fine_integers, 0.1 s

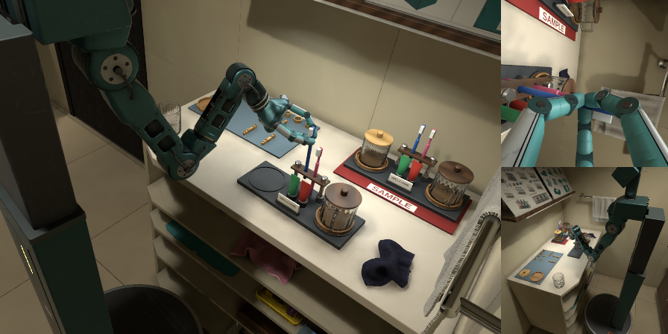R 509 -222 199, 35 -88 -31, -33 -43 84, 2, tips 0 -7 150, 6 4 150, -12 7 153. Base. Camera -263 -728 821, 57 52 -63, 72 -69 8
50919,-22179,19930,19255,-1032,5863,202,0,-727,15040,618,357,14956,-1171,676,15329,0,0,0

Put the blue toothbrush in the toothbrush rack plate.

51062,-22173,19405,19306,-1007,5815,0,0,121,14559,-302,-154,14352,636,-328,14226,-1,0,-2
